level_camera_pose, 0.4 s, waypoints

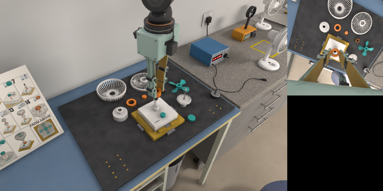R 39 510 572, 0 100 0, 62 1 79, 37. Camera 689, -1 69 72, 100 2 0
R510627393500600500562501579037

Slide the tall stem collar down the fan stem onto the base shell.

R510634393500600500562500579034
